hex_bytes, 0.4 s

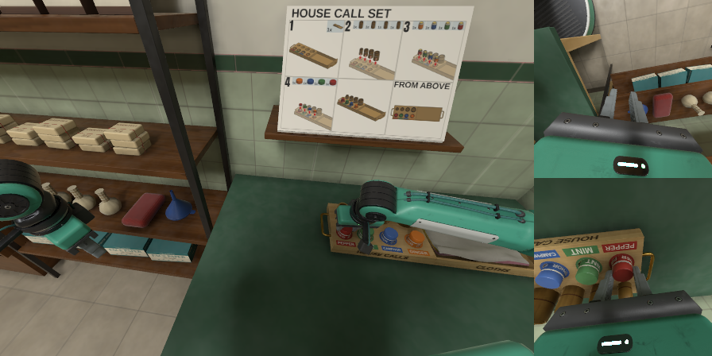R 249 526 388, 2 94 35, -100 0 5, 36. L -389 415 249, -1 99 13, -88 -7 47, 24. Base. Head -8 40. Camera 1415, 0 64 76, 100 0 0

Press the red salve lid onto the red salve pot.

82A808868800800800FFF8058027FF800800800C8A800800800800800
